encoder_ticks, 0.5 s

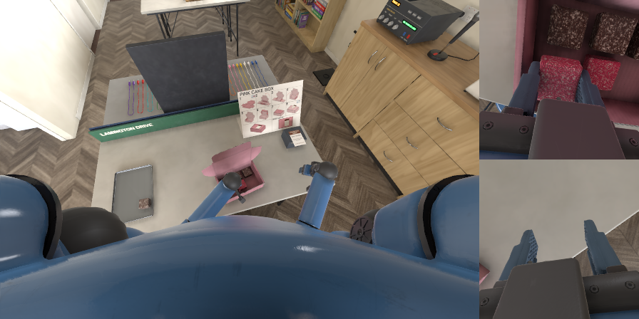R joints 25 -12 114 4 -81 -12, 416 -357 140, 36 -9 -93, -24 -97 0, 61. L joints -39 -10 104 -11 -89 64, 352 51 81, 19 10 -98, 43 -90 -1, 46. Torso joints 774. Base. Head 0 63. Camera 94 -1 919, 45 0 -89, 0 -100 0
2338,1917,3346,2098,1127,1914,61,1605,1939,3226,1921,1035,2775,46,774,0,0,2048,2048,2765

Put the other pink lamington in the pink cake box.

2338,1917,3346,2098,1127,1914,61,1605,1956,3106,1921,1138,2795,54,774,0,0,2048,2048,2765
